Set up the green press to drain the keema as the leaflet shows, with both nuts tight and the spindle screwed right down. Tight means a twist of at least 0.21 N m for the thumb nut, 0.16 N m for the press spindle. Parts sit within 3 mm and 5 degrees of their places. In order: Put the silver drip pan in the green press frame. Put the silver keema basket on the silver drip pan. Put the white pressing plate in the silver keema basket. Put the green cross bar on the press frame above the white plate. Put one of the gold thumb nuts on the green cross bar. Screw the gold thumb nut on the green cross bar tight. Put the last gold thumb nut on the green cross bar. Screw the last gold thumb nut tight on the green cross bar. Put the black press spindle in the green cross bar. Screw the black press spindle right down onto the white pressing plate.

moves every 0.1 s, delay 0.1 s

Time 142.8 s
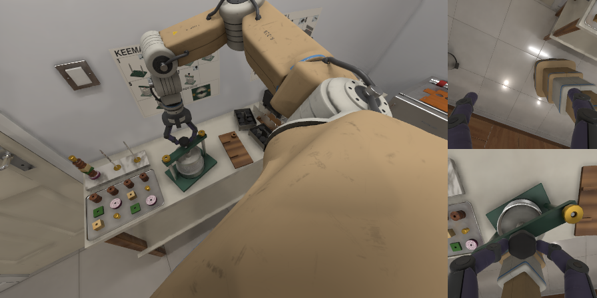C552 R464615348500600500600500508034t500474645i500525646e514525354 L375580188500600500556500583126t500575646i500426647e412489150 E444552

R501500500500556500500
R501500500501558500500e496499498
R501500500500557500500e498499499
R501500500500556500500
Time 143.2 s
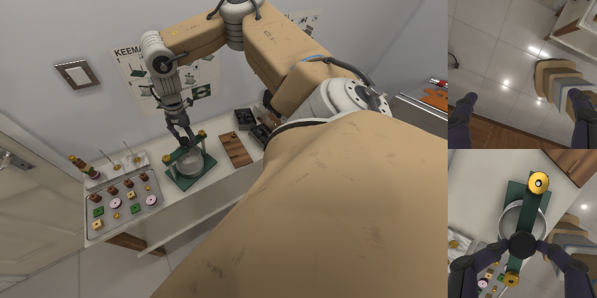C552 R464615348500600500574500432034t500474645i500525646e514524354 L375580188500600500556500583126t500575646i500426647e412489150 E444552

R501500500500557500500e497501499
R501500500500557500500
R501500500500557500500e499501500
R501500500500557500500t500516495i500474490e498499499
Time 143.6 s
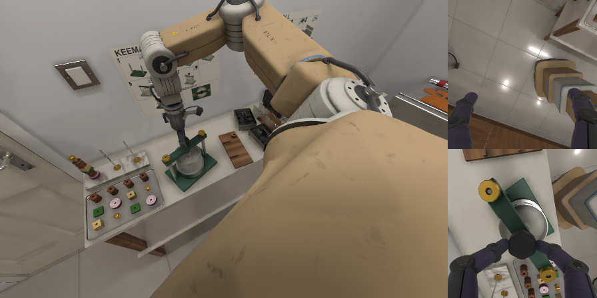C552 R464615348500600500501500400034t500474645i500525646e514525354 L375580188500600500556500583126t500575646i500426647e412489150 E444552

R501500500500557500500
R502500500500556501500e499502500
R502500500500557501500e499498499
R502500500500557500500
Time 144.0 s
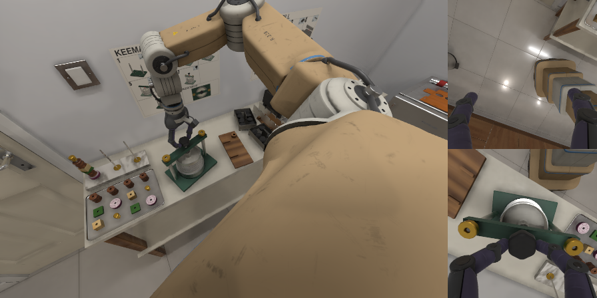C552 R464615348499600501427500432034t500474645i500525646e514524354 L375580188500600500556500583126t500575646i500426647e412489150 E444552

R502500500500557500500e497501499
R502500500500557500500e498498499
R502500500500557501500
R502500500500557501500e499503500
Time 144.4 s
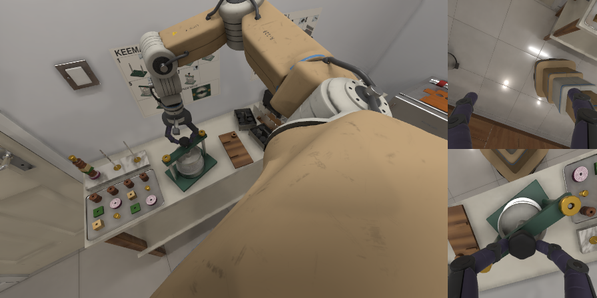C552 R464615348500600501400500507034t500474645i500525646e514524354 L375580188500600500556500583126t500575646i500426647e412488150 E444552

R502500500499557500500e497501499
R502500499499553500500t500512497i500480494
R502500499500534500500t500504499i500493498
Rt500499500i500501500
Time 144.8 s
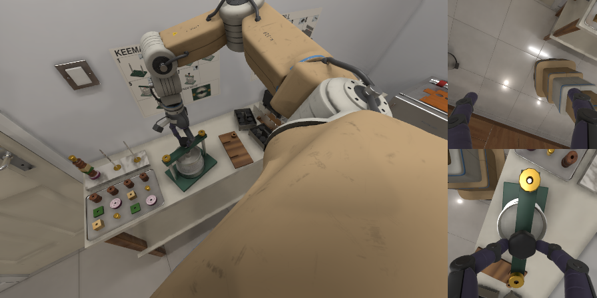C552 R464615348500600500428500570035t500474645i500525646e514525354 L375580188500600500556500583126t500575646i500426647e412489150 E444552

Rt500497500i500503500
R502500499500500501500t500496500i500503500
Ri500502500
R501499500500500500500t500499500
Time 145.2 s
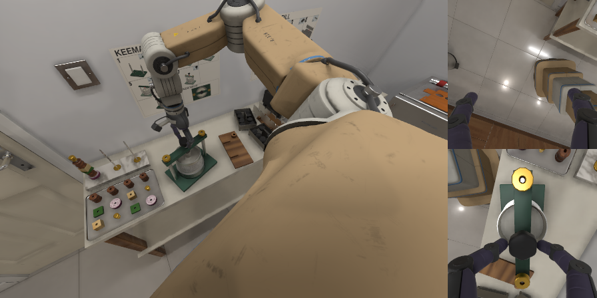C552 R465616347499600500430500571042t500470645i500529646e514526354 L375580188500600500556500583126t500575646i500426647e412489150 E444552

Ri500502500
R501498499500496500500t500499500i500502500
R501498499500476500500i500502500
R501498500500454500500t500498501e496494497
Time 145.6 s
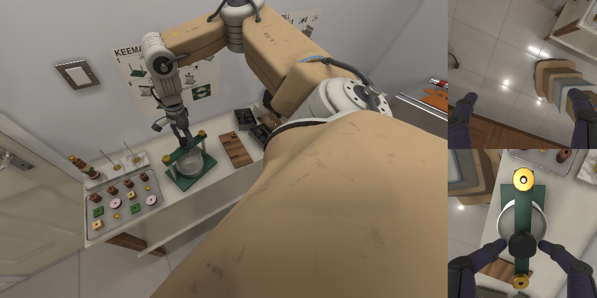C552 R464615347500600500421500561045t500469645i500531646e514525354 L375580188500600500556500583126t500575646i500426647e412489150 E444552

R501499500500442500500
R501498499500441500500e495492496
R501498499500440500500
R502498500500440500500e496491496
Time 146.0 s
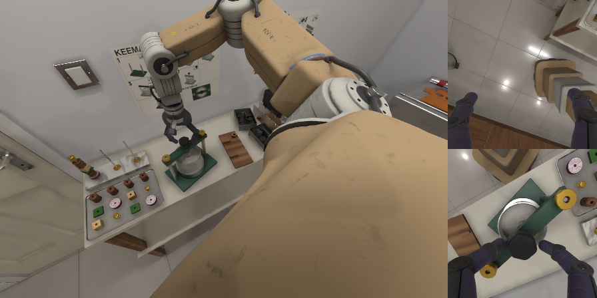C552 R464615347500600500402500481047t500468646i500531646e513522353 L375580188500600500556500583126t500575646i500426647e412488150 E444552

R501499500500439500500
R501499499500441500500e498499499
R501498499500441500500
R502498500500440500500e499502500
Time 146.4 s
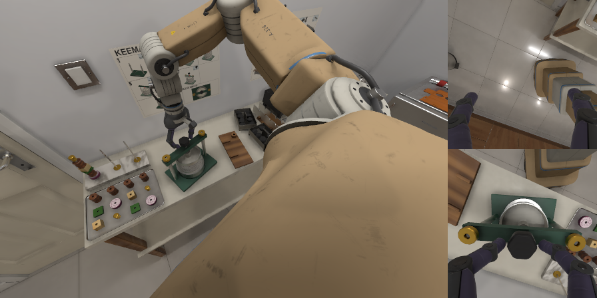C552 R464615347500600500452500412047t500468646i500531646e513520352 L375580188500600500556500583126t500575646i500426647e412488150 E444552

R501498500500440500500
R501499500500440500500e499501500
R501498500500440500500
R501499499500441500500
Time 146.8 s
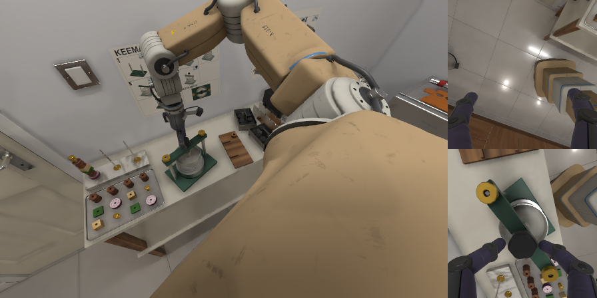C552 R464615348500600500537500407047t500468646i500531646e513520352 L375580188500600500556500583126t500575646i500426647e412488150 E444552

R501499499500440500500e499501500
R502499499500441500500
R502499500500440500500e500504501
R501498500500440501500
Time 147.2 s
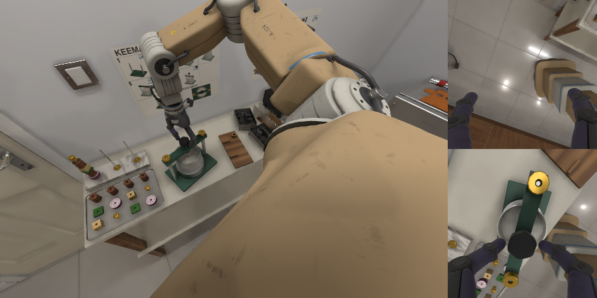C552 R464615348500600500595500469047t500468646i500531646e513520352 L375580188500600500556500583126t500575646i500426647e412488150 E444552

R501498500500440500500
R501498499501441500500e499500500
R502499499500441500500
R502499500500440500500e500503501
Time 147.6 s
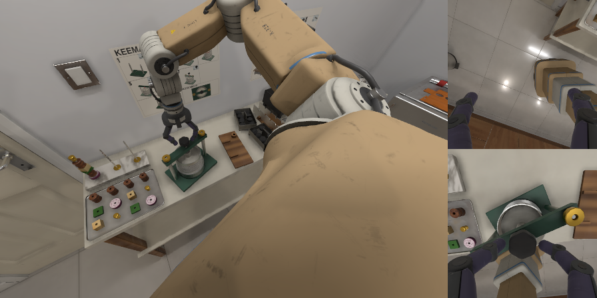C552 R465615347500600500585500553047t500468646i500531646e513520352 L375580188500600500556500583126t500575646i500426647e412488150 E444552

R501498500500440500500
R501499499500443500500
R501498499500465500500
R502499499500486500500
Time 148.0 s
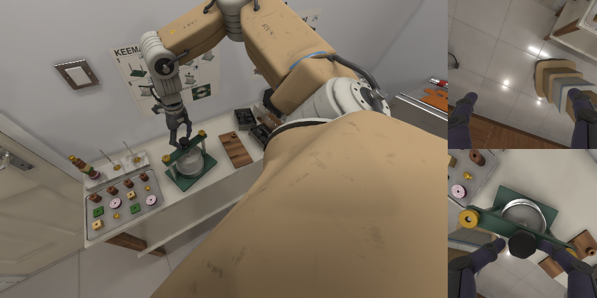C552 R464615347500600500528500596047t500468646i500531646e512519352 L375580188500600500556500583126t500575646i500426647e412488150 E444552

hold
R501499500
hold
Rt500501500
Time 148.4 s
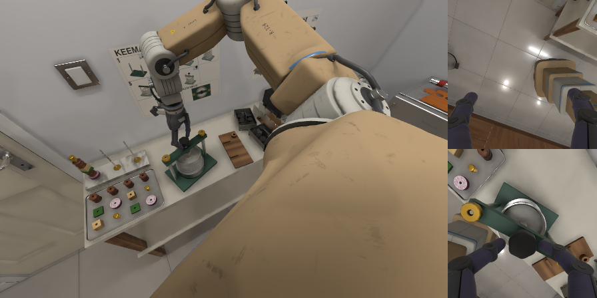C552 R464615348500600500526500597047t500468646i500531646e512519352 L375580188500600500556500583126t500575646i500426647e412488150 E444552

R501499500500498500500t500505499i500494499
R501499500500497500500t500505500i500496500
Rt500505500i500496500
Rt500504501i500497501
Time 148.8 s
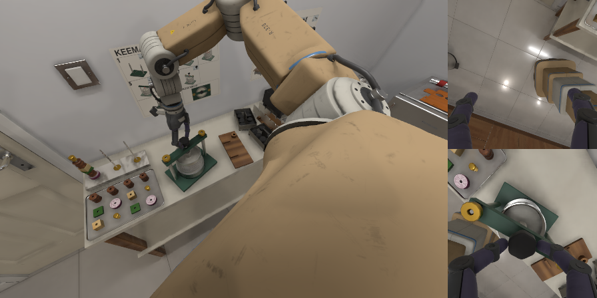C552 R464615348500600500524500597039t500472646i500528646e512519352 L375580188500600500556500583126t500575646i500426647e412488150 E444552

Rt500499500i500496501
R501499500500503500500t500501499i500499500
R501499500500522500500t500508497i500490497
R501499499500544501500t500516495i500481493
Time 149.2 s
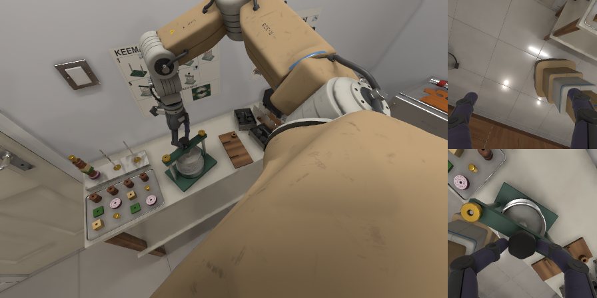C552 R464615348500600500535500594037t500473646i500526647e512519352 L375580188500600500556500583126t500575646i500426647e412488150 E444552

R502499499500555501500t500519494i500475490
R502499499500557500500i500475491
R502499499500556500500i500475491
R502499499500556500500
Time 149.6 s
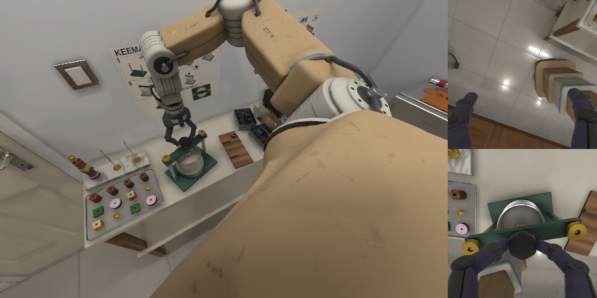C552 R464615348500600500592500539034t500475645i500526646e514523353 L375580188500600500556500583126t500575646i500426647e412488150 E444552

R501499499500556500500e497506500
R501499499500556500500
R501499498500557500500e496498498
R501499498500558500500
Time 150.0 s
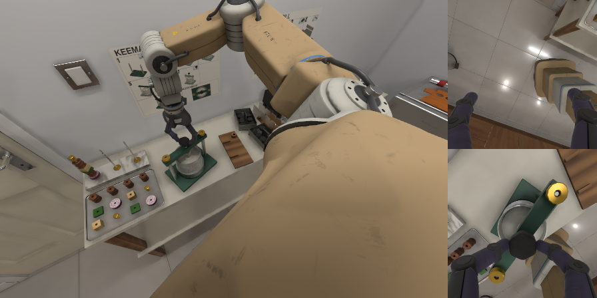C552 R464615348500600500591500459034t500475645i500526646e514524354 L375580188500600500556500583126t500575646i500426647e412488150 E444552

R500499498500557500500
R500499499500557500500e498499499
R500499499500557501500
R500499499500557501500e498499499
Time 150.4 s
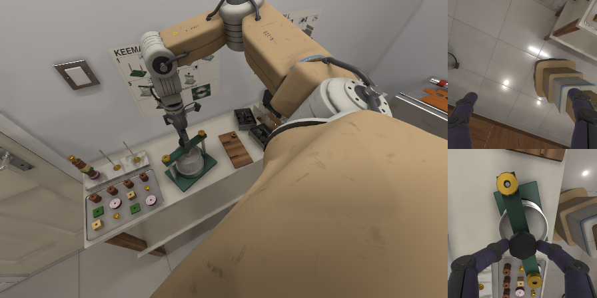C552 R464615348500600500521501402034t500475645i500526646e513524354 L375580188500600500556500583126t500575646i500426647e412488150 E444552

R500499499500556500500
R499499499500556500500e496503499
R499499499500557501500e497498498
R499499500500557501500
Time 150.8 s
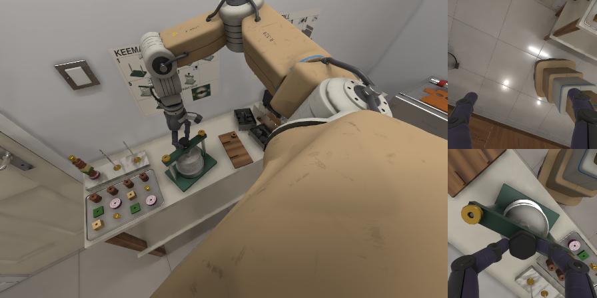C552 R464615348500600500452500412034t500475645i500526646e513524354 L375580188500600500556500583126t500575646i500426647e412488150 E444552

R499499500500557501500
R499499500500556500500e497500499
R500499501500556500500
R500499501500557501500e498499499
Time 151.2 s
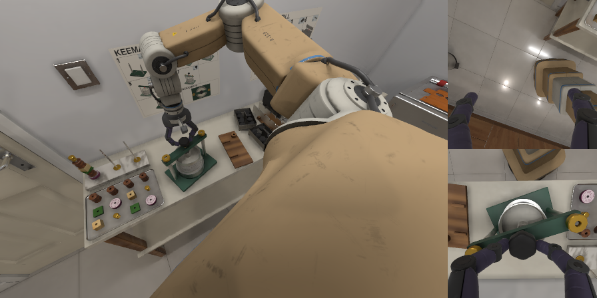C552 R464615347500600500403500475034t500475645i500526646e513525354 L374580189500600500556500583126t500575646i500426647e412488151 E444552

R500499501500558501500e499497499
R500499501500557501500
R501499501500557500500
R501499501500552500500t500513496i500481493
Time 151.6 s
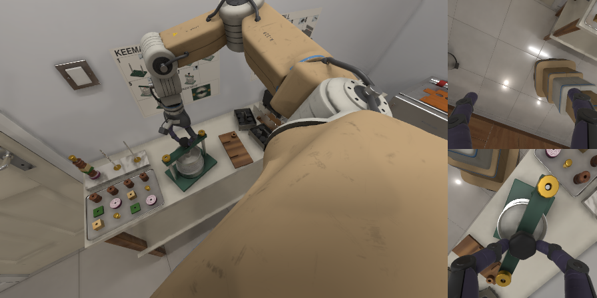C552 R464615347500600500416500555034t500475645i500525646e513526354 L375580188500600500556500583126t500575646i500426647e412489150 E444552

R501499501501534500500t500504499i500493498e499502500
R501499501501514500500t500499500i500501500
Rt500497500i500503500
R502499500t500496500i500505500
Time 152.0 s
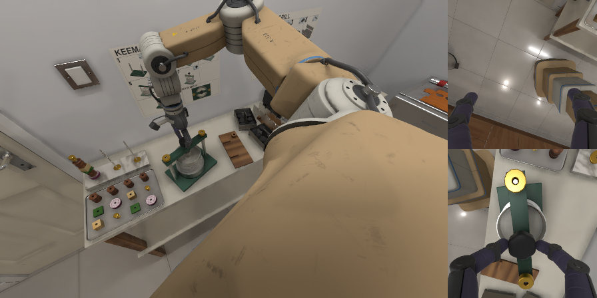C552 R464615348500600500437500577038t500472646i500527646e513526354 L375580188500600500556500583126t500575646i500426647e412488150 E444552

R502499500
hold
Rt500499500i500502500
R501499499500496501500t500499500
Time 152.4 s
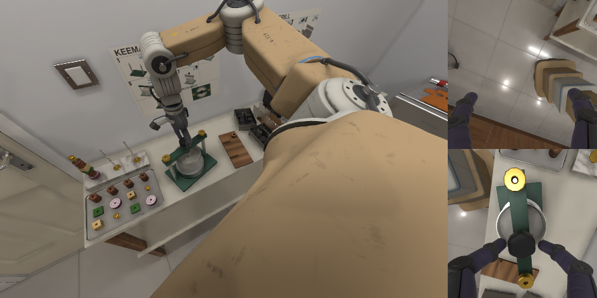C552 R464615348500600500437500577045t500469646i500531646e514526354 L375580188500600500556500583126t500575646i500426647e412488150 E444552

R501499499500476501500
R502499500500453500500t500499500
R502498499500442499500e496492497
R501498499500441500500
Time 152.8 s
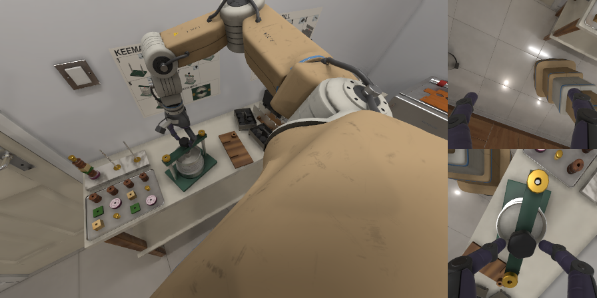C552 R464615348500600500405500532047t500468646i500531646e513525354 L375580188500600500556500583126t500575646i500426647e412488150 E444552

R500498499500441500500
R501499500500440500500e495492496
R501499500500440500500
R502499500500439500500
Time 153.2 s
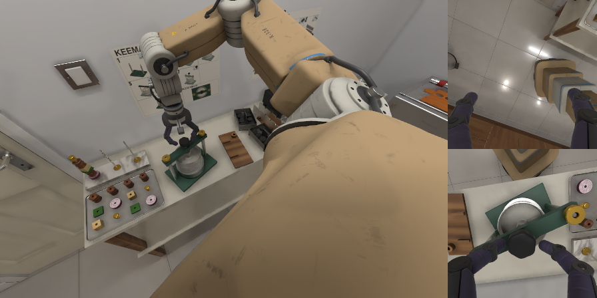C552 R464615348500600500414500449047t500468646i500531646e513521353 L375580188500600500556500583126t500575646i500426647e412488150 E444552

R502499499500439500500
R502499499500441500500
R501498499500440500500e498502500
R501498500501440500500
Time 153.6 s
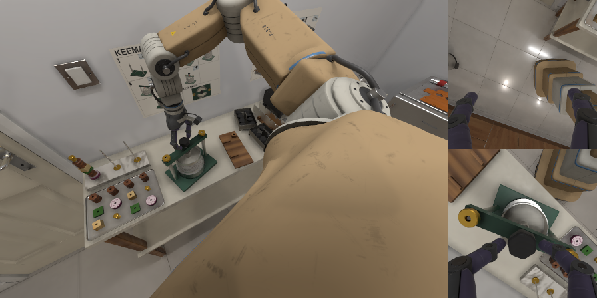C552 R464615347500600500485500401047t500468646i500531646e513520352 L375580188500600500556500583126t500575646i500426647e412488150 E444552

R501499500500440500500e499502500
R501499500500439500500
R501499499500440500500
R501498499500439500500e498502500
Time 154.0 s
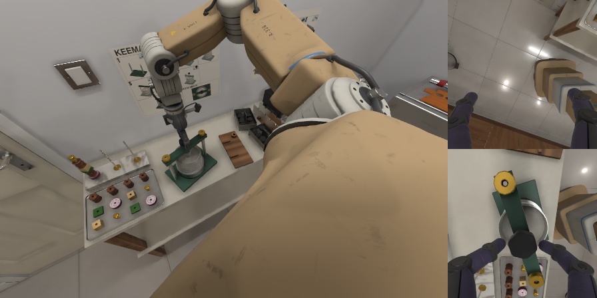C552 R464615348500600500566500425047t500468646i500531646e512519352 L375580188500600500556500583126t500575646i500426647e412488150 E444552

R502499500500441500500
R502499500500440500500e498503500
R501499500501440500500
R501499499500439501500e498501499
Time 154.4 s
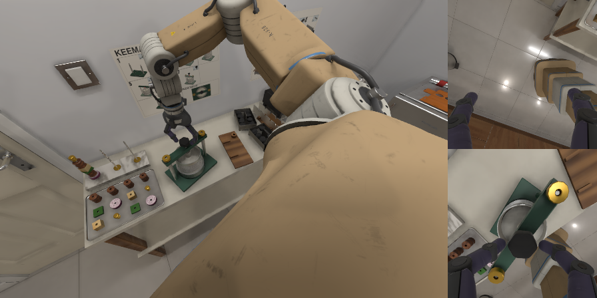C552 R464616348500600500600500502047t500468646i500531646e512520352 L375580188500600500556500583126t500575646i500426647e412488150 E444552

R501498499500440501500e499503500
R502499500500441500500
R501499500500440500500e498502500
R501499500500444500500
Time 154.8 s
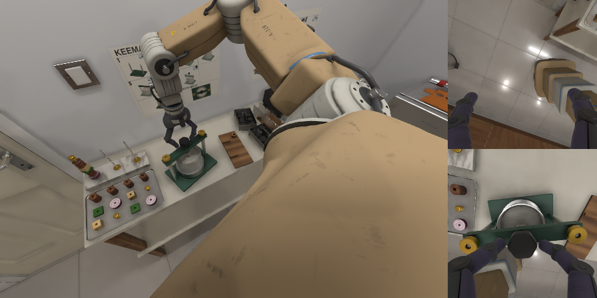C552 R464615348500600500563500578047t500468646i500531646e512520352 L375580188500600500556500583126t500575646i500426647e412488150 E444552

R501499499500464500500
R502498499500486500500
hold
R501499500
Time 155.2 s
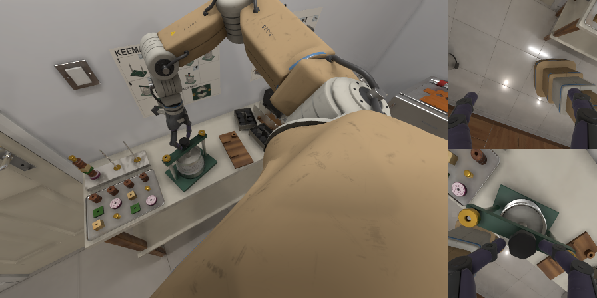C552 R464615348500600500535500594047t500468646i500531646e513520352 L375580188500600500556500583126t500575646i500426647e412488150 E444552

hold
hold
Rt500504500i500496500
hold
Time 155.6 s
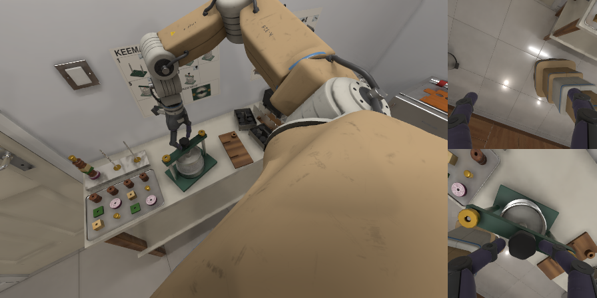C552 R464616348500600500535500594046t500468646i500531646e512520352 L375580188500600500556500583126t500575646i500426647e412488150 E444552

Rt500504500i500496500
Rt500504500i500496500
Rt500504500i500496500
Rt500499500i500500501
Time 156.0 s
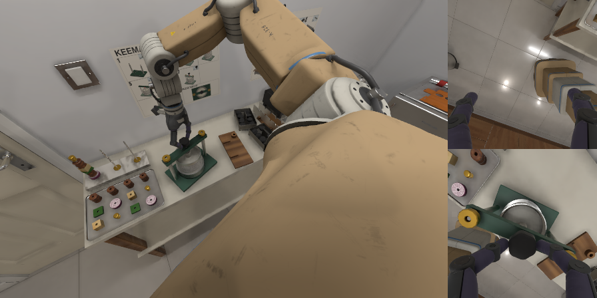C552 R464616348500600500535500594037t500473646i500527646e512520352 L375580188500600500556500583126t500575646i500426647e412488150 E444552

Rt500506499i500491498
Rt500513496i500481494
R502499499500504500500t500518494i500474490
R502499499500524500500i500476491
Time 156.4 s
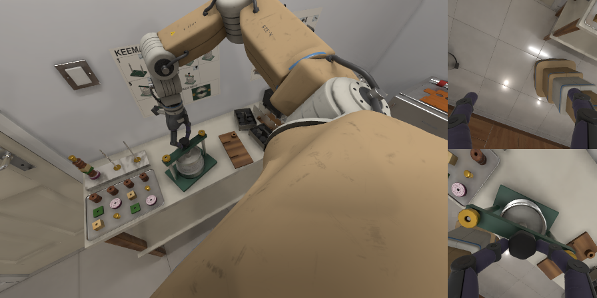C552 R464616348500600500537500593034t500474645i500525646e512520352 L375580188500600500556500583126t500575646i500426647e412488150 E444552

R502499500500546500500t500518494i500474491
R502499500500558500500
R501499499500561500500
R501499499500561500500
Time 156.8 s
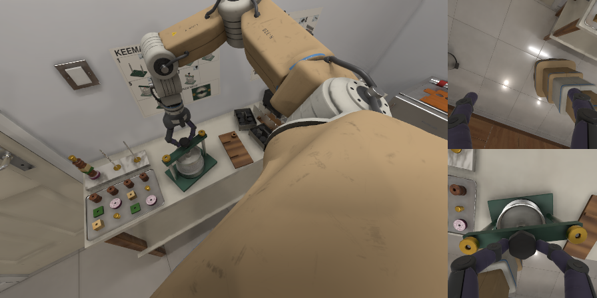C552 R464616348500600500595500532034t500475645i500525646e513524353 L375580188500600500556500583126t500575646i500426647e412488150 E444552

R501499499500560500500
R501499499500560500500e498500499
R501499499501560500500
R501499499501561500500e498499499
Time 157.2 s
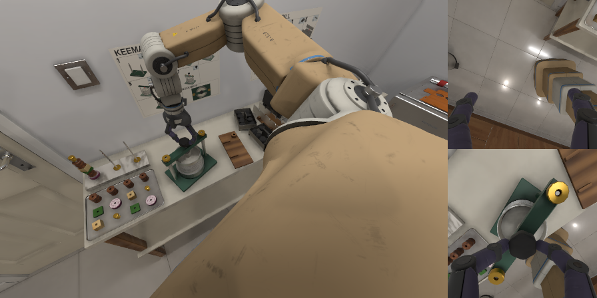C552 R464615348500600500591500459034t500475645i500526646e513525354 L375580188500600500556500583126t500575646i500426647e412488150 E444552

R501499499500561501500e498499499
R500499499500560501500
R500499499500561500500e497500499
R500499499500561500500
